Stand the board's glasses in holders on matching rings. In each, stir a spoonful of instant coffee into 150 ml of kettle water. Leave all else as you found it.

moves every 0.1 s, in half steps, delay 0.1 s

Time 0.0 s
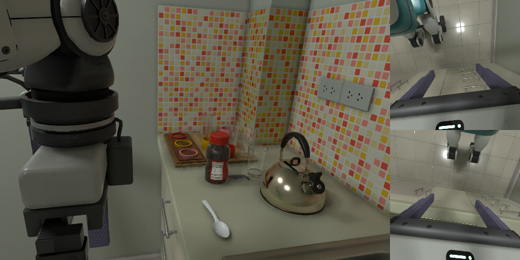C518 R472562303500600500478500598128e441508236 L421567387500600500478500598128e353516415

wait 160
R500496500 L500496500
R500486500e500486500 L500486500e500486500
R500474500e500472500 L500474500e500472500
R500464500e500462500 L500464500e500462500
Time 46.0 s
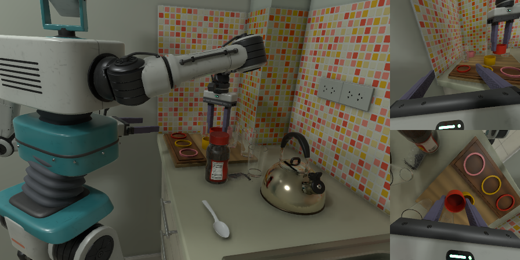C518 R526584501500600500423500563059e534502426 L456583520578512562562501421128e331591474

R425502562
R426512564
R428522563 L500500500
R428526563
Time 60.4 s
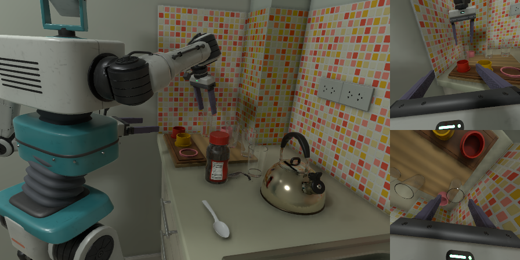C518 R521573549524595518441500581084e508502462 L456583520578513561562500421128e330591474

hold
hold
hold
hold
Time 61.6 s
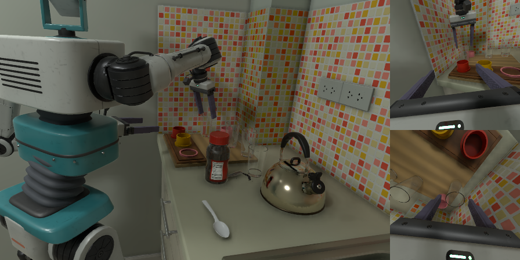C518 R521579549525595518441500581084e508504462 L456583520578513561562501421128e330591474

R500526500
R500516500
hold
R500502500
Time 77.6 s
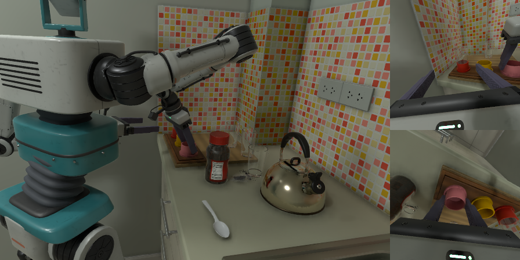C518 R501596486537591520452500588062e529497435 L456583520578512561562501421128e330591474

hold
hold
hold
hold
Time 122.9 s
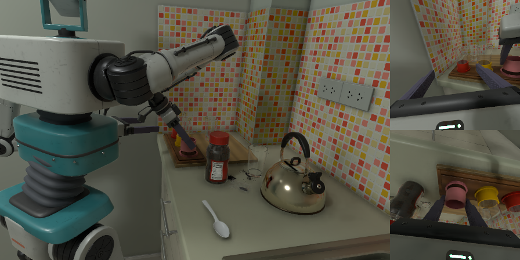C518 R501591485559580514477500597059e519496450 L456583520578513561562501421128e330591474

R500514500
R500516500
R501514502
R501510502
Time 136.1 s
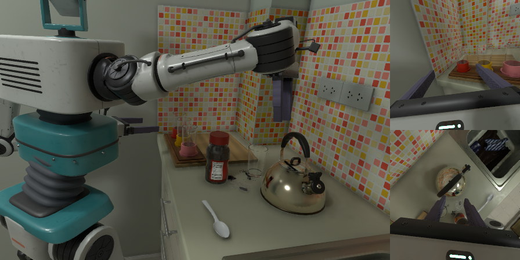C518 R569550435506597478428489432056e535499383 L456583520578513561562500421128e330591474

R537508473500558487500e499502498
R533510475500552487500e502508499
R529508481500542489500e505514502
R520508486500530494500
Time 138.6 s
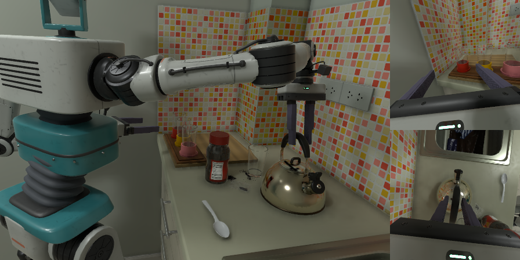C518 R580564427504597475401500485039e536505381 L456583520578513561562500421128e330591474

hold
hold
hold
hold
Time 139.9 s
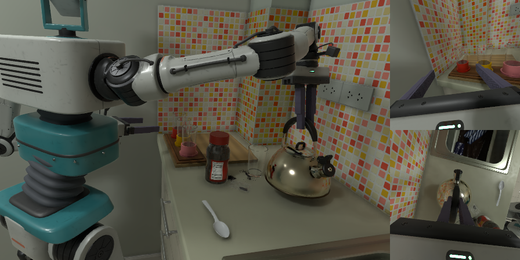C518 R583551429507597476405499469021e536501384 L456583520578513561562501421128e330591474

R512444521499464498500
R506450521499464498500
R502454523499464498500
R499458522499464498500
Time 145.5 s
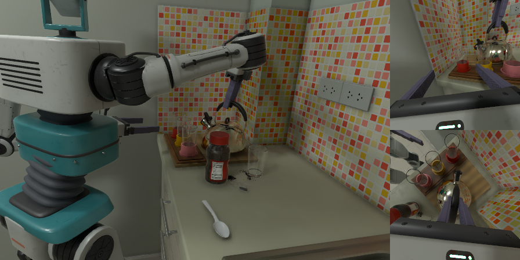C518 R537557509479597515560500580021e534500426 L456583521578513561562501421128e330591474

hold
hold
R497490499
hold
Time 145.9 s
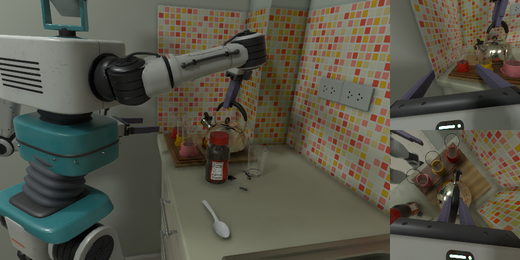C518 R537557509479597515560501580021e534500426 L456583521578513561562501421128e330591474

R499488496
hold
hold
hold
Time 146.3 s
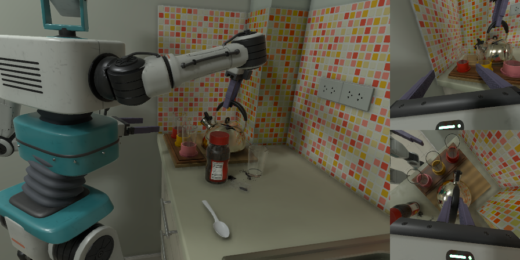C518 R537557508479597515560501580021e534500425 L456583521578513561562501421128e330591474

R498502501
R497512499501498502500
R497510499
R497508499500500500533
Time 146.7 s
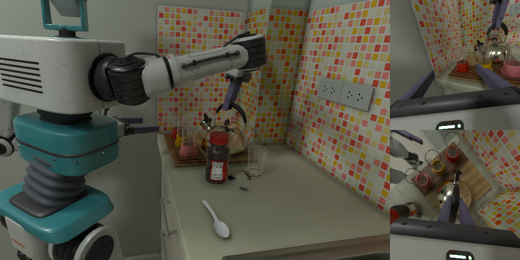C518 R537560509479597515560501580021e534501425 L456583521578513561562501421128e330591474

hold
hold
hold
hold
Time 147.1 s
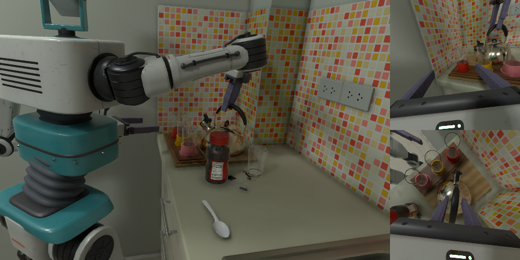C518 R536560509479596516560500580050e535502425 L456583520578513561562501421128e330591474

hold
hold
hold
hold
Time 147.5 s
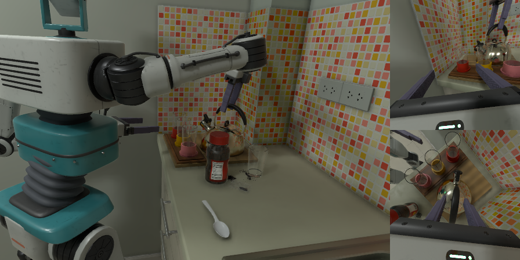C518 R536560509479597515560500580054e535502425 L456583520578513561562501421128e330591474

hold
R500502500
R502502499
hold
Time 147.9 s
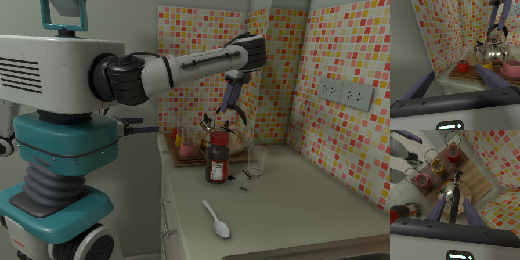C518 R536561508479597515560500580054e535502425 L456583520578513561562500421128e330591474

hold
R500500500
hold
R501496502
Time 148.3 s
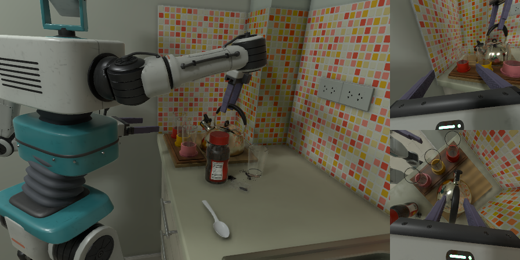C518 R537561508479597515560500580054e535502425 L456583520578513561562500421128e330591474

R500486500
R493480505499500496503
R486478509495500491500
R475482518488500485500
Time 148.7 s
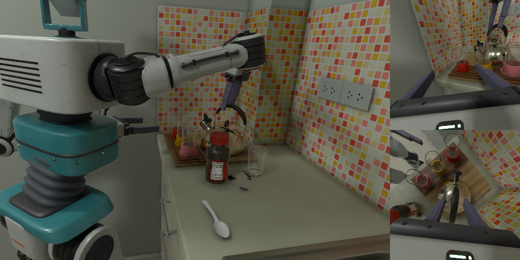C518 R536558509481597514560500580054e534501426 L456583520578513561562501421128e330591474

R464490528484500480500
R452504537479500474500
R443520542477500468500
R443534542477500468500
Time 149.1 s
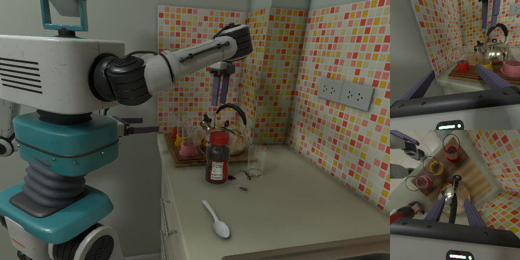C518 R527557516498600501560501580057e527496438 L456583520578512562562501422128e330591474

R448544539479500472500
R457550533480500475500
R466548528486500480500
R475540520491500486500
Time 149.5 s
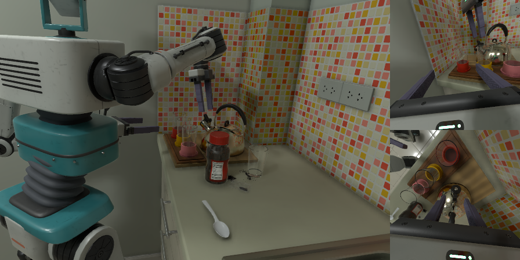C518 R516567524519597485560501580057e511497458 L456583520578513562562500422128e331591474

R486528509495498491500
R493516505
R497506503499500498500
hold
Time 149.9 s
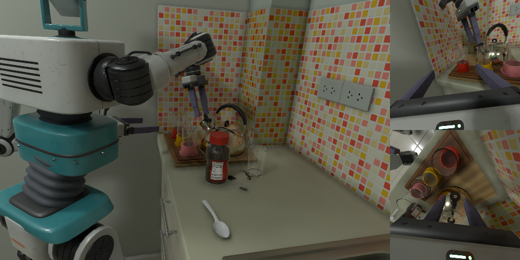C518 R513572526525595481559500580057e505501464 L456583520578513561562500421128e330591474

hold
hold
R501506497
R505514496
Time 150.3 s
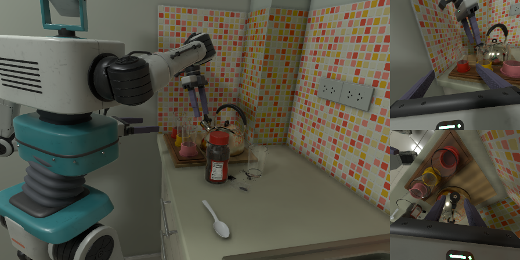C518 R513572526525595481560500580057e504501465 L456583520578513561562500421128e330591474

R509524495
R509532495
R508536493
R507532495
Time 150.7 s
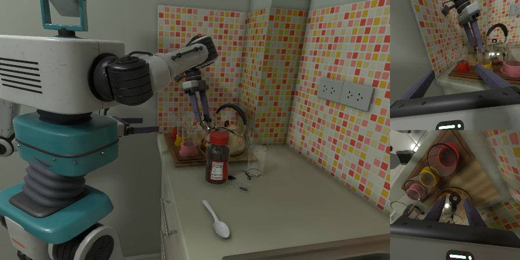C518 R514578525525595481560500580057e506503464 L456583520578513561562501421128e330591474

R507522495
R505514496
R502506499
hold
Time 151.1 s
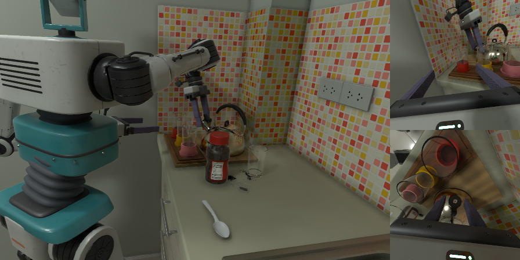C518 R516583524525595481560500580057e508506463 L456583520578513561562501421128e330591474

R498500501500500500460
R500500500500500500460
R500500500500500500460
hold
R500500500500500500460
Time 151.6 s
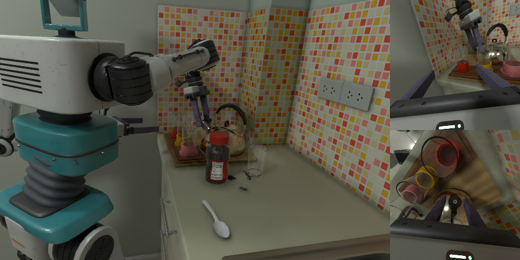C518 R516583524525595481560500580055e507506464 L456583520578513561562501421128e330591474

R500500500500500500490
R500500500500500500490
R500500500500500500490
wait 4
R498498501505500507500e511492489
R498496501509500514500e524486478
R497494503516500520500
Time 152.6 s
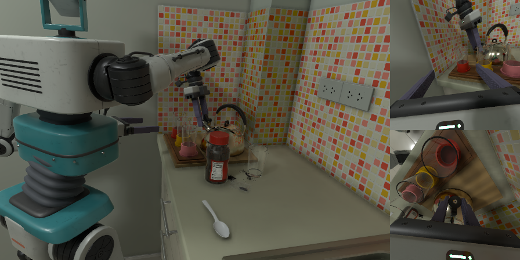C518 R516583524523596482560500580037e508505463 L456583520578513561562500421128e330591474

R497494503518500525500
R497492503521500526500
R497492503521500526500
R498492501519500527500
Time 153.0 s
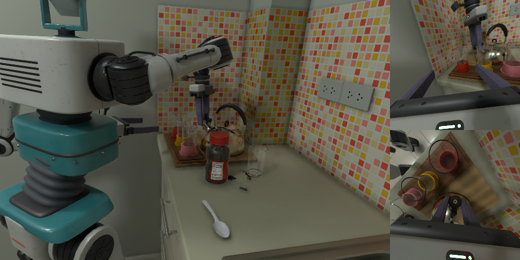C518 R514581525506600496560500580037e518504454 L456583520578512561562500421128e330591474

R498492501518500525500
R498492501518500525500
R500492500519500527500
R500492500521500526500
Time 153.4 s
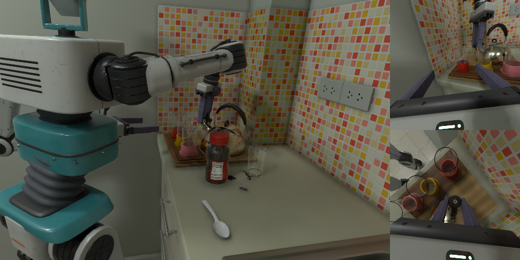C518 R514579526485598511559500580037e527507443 L456583520578513561562500421128e330591474

R500494500518500525500
R502496499514500520500
R502498499510502515517
R502500499505502507500
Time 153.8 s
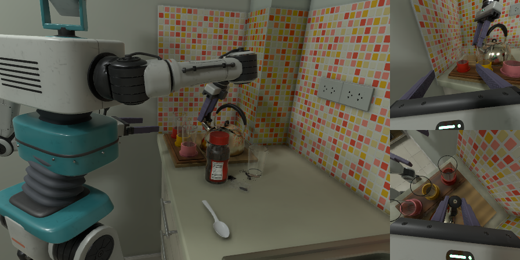C518 R513577526467591524559500581037e533512434 L456583520578512561562501421128e330591474

hold
hold
R500502500500500500500
hold
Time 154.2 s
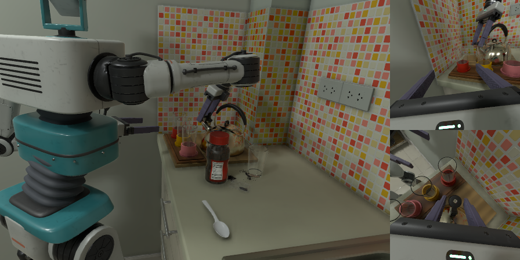C518 R514577526464589527560500580054e534513433 L456583520578513561562501421128e330591474

hold
hold
R503490497
R509480495501500502503
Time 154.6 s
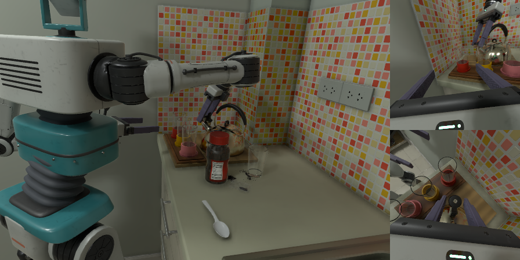C518 R514577525464589527560500580054e534513433 L456583520578513561562500421128e330591474

R515468490505500507500
R520462486511500513500
R525458480517500523500
R526458478523500534500
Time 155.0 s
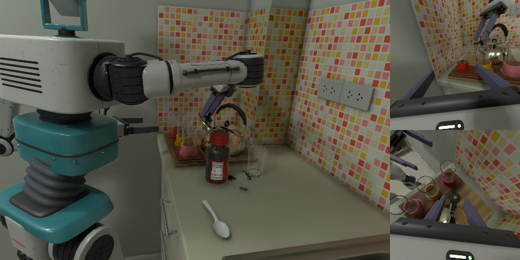C518 R517569523457585532560500580057e535513428 L456583520578512561562500421128e330591474

R528460479530500540500
R528462479534500545500
R530462478535500547500
R530464478534500545500
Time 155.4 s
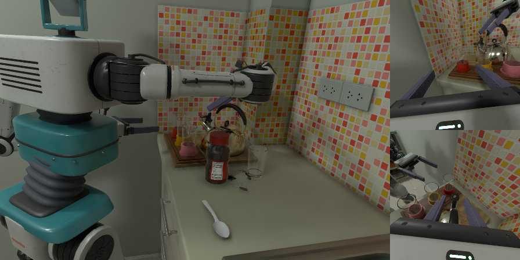C518 R524560518434557549560500580057e539521417 L456583520578513561562500421128e330591474

R527468481530500540500
R523472483525500533500
R515480488517500523500
R510488492512500515500
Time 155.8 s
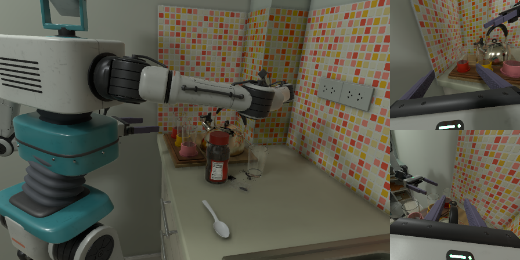C518 R530553514423525558560500580057e539530413 L456583520578513561562501421128e330591474

hold
R502500499501500502500
hold
hold
R498504501e503492503
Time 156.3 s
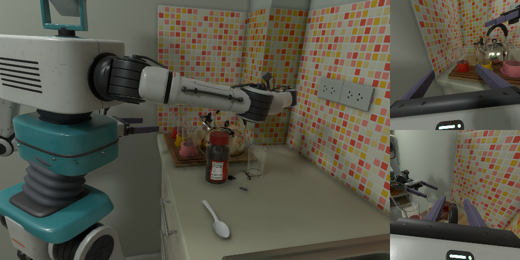C518 R531552513421519559560500580057e538532414 L456583520578513561562501421128e330591474

R498510501e501498504
R500518500500500500500e500504504
R500528500e498508507
R500530500e498512507
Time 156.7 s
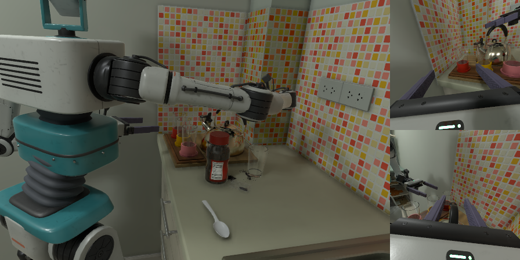C518 R530554513421519558560500580057e538532414 L456583520578512561562500421128e330591474

R500528500e496516506
R500522500e498508505
R500514500e500504504
R500506500
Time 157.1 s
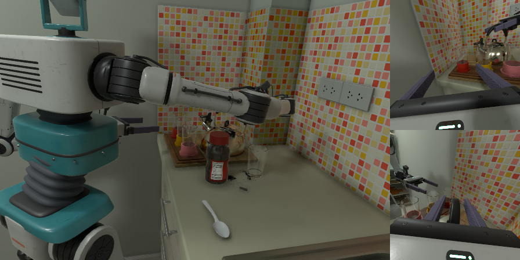C518 R531560513421519558560500580057e538535416 L456583520578513561562501421128e330591474

hold
hold
R500500500500500500460
R500500500500500500460
R500500500500500500460
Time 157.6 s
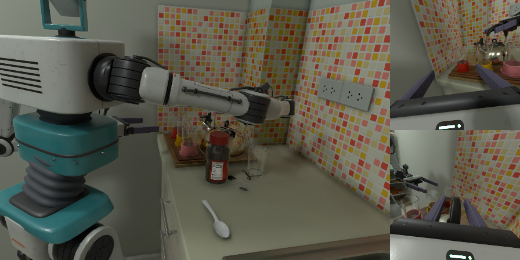C518 R530561513421519558560500580057e538535416 L456583520578513561562500421128e330591474

hold
R500500500500500500460
R500500500500500500477
hold
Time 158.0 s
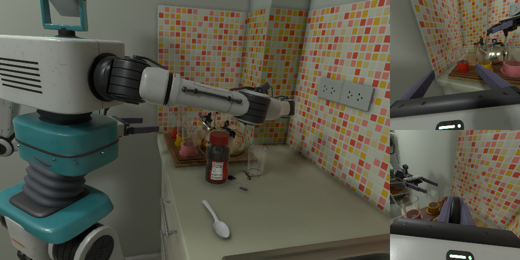C518 R531561513421519559560500580021e538535416 L456583520578513561562501421128e330591474

hold
R500494500
R500486500
R496472501499498498500
R491456505499496496500
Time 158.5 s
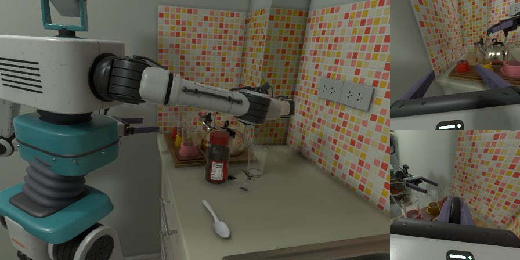C518 R531561513421519558560500580021e538535415 L456583520578513561562501421128e330591474

R479444512500492494500
R466440519498488488500
R456444525496484482500
R447450530494480479500
